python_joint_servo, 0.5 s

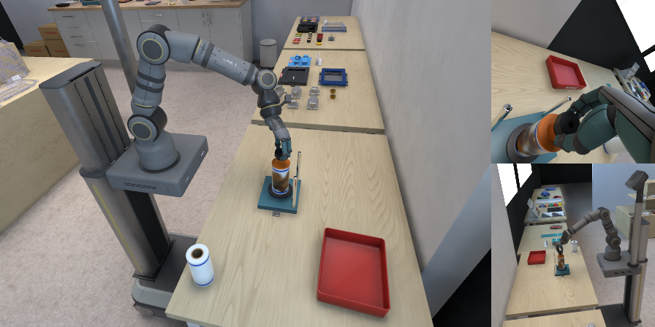R joints -7 14 4 105 -44 55 92, 505 -10 187, -1 0 -100, 55 -84 0, 33, tips 13 16 105, 19 61 105, 4 61 105. Torso joints 580. Base. Camera 591 -701 708, -22 75 -63, 97 23 -6
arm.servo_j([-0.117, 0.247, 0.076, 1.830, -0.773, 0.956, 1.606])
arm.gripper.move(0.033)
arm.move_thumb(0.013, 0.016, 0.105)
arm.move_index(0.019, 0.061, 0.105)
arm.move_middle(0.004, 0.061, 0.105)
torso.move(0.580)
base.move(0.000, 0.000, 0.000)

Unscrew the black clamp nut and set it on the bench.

arm.servo_j([0.201, 0.082, 0.169, 2.039, -0.128, 0.384, 0.155])
arm.gripper.move(0.018)
arm.move_thumb(0.015, 0.048, 0.093)
arm.move_index(0.017, 0.041, 0.099)
arm.move_middle(0.004, 0.050, 0.102)
